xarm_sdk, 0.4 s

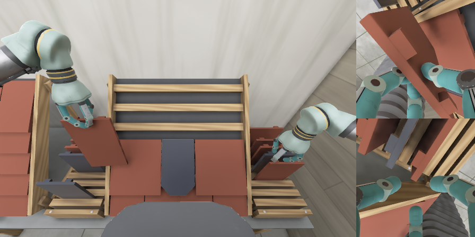R 415 -448 1035, 1 1 -100, -100 -1 -1, 41, tips 0 -29 147, 25 14 147, -25 14 147. L 423 320 1233, -15 1 -99, 99 0 -15, 5, tips 0 16 146, 3 -6 145, -7 -6 143. Base. Head 0 42. Camera 110 0 1541, 74 0 -67, 0 -100 0
right.set_servo_cartesian([415.3, -448.2, 1035.3, -179.4, 0.4, -89.7])
right.set_gripper_position(246)
right.move_thumb(0.0, -28.7, 146.6)
right.move_index(24.9, 14.0, 146.7)
right.move_middle(-24.5, 14.4, 146.7)
left.set_servo_cartesian([422.6, 319.6, 1232.9, -171.1, -0.3, 89.7])
left.set_gripper_position(30)
left.move_thumb(0.0, 16.0, 146.1)
left.move_index(3.1, -5.9, 145.4)
left.move_middle(-6.9, -5.5, 143.4)
base.move(0.0, 0.0, 0.0)
head.move(0.1, 42.1)

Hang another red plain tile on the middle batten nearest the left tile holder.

right.set_servo_cartesian([408.7, -517.8, 1012.1, -180.0, 0.0, -89.7])
right.set_gripper_position(245)
right.move_thumb(0.0, -29.1, 146.8)
right.move_index(24.8, 13.8, 146.8)
right.move_middle(-24.2, 14.3, 146.3)
left.set_servo_cartesian([427.8, 251.7, 1229.7, -168.2, 0.1, 89.7])
left.set_gripper_position(150)
left.move_thumb(0.0, -11.4, 128.8)
left.move_index(-25.4, 14.4, 117.2)
left.move_middle(19.1, 11.1, 120.5)
base.move(0.1, 0.0, 0.0)
head.move(0.2, 42.1)
